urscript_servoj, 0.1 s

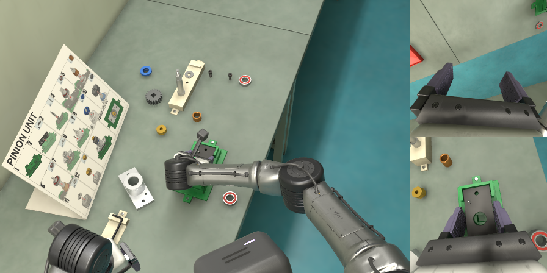R joints 59 36 -74 61 25 -86 -73, 648 -446 55, 18 -68 -71, -97 -26 0, 56. L joints 99 19 -78 97 98 -99 -117, 491 7 399, 4 -8 -100, -29 -96 6, 94. Torso joints 451. Base. Camera 132 100 1285, 37 -42 -83, -81 -59 -6
servoj([1.0281, 0.6228, -1.2903, 1.0589, 0.4368, -1.5005, -1.2794]) # right
rq_move(104) # right
servoj([1.7210, 0.3243, -1.3623, 1.6856, 1.7177, -1.7241, -2.0398]) # left
rq_move(0) # left
set_torso([0.451])
set_base([0.000, 0.000, 0.0000])

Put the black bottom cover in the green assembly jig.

servoj([1.0273, 0.6234, -1.2901, 1.0604, 0.4369, -1.4992, -1.2787]) # right
rq_move(63) # right
servoj([1.7205, 0.3237, -1.3625, 1.6882, 1.7175, -1.7234, -2.0369]) # left
set_base([0.000, 0.000, -0.0001])
